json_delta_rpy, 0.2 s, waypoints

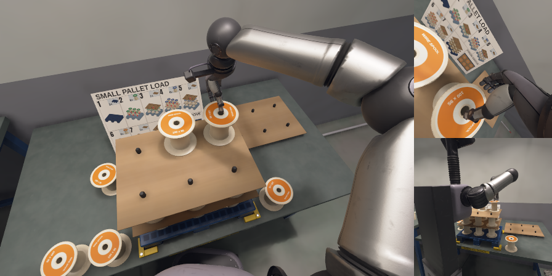R 517 3 368, -30 -20 -93, 88 32 -35, 59, tips 13 -1 104, 18 70 106, 3 71 105, -10 71 102. Base. Camera 123 4 757, 57 4 -82, 7 -100 0

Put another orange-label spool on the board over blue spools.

{"arm": {"position": {"x": -0.4, "y": 0.0, "z": 1.9}, "grip": 0.66, "thumb": {"thumb_x": 0.0, "thumb_y": 7.0, "thumb_z": 0.0}, "index": {"index_x": 0.0, "index_y": 0.2, "index_z": 0.0}, "middle": {"middle_x": 0.0, "middle_y": 0.4, "middle_z": -0.1}, "ring": {"ring_x": 0.0, "ring_y": 0.3, "ring_z": 0.0}}, "base": {"forward": 0.1, "left": 0.1, "turn_left": 0.0}}
